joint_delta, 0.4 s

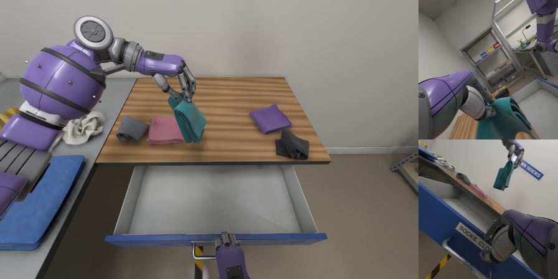R joints 29 37 -98 126 -61 -88 90, 217 -34 774, 40 5 -92, 91 14 40, 23, tips 15 28 124, 21 66 125, 4 67 126, -12 66 122. L joints 80 32 -36 83 106 -80 -53, 532 61 1056, 0 -42 -91, 0 91 -42, 4, tips 15 -32 125, 22 -51 126, 3 -52 126, -13 -47 122. Torso joints 446. Base. Head 0 50. Camera 157 0 1326, 64 0 -77, 0 -100 0

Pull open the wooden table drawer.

R497498498486504505512499t500500500i500501500m500500499r500499499 L429451544441453461468496t504466485i496520491m502510494r500500500 T542 B500500500 E500499
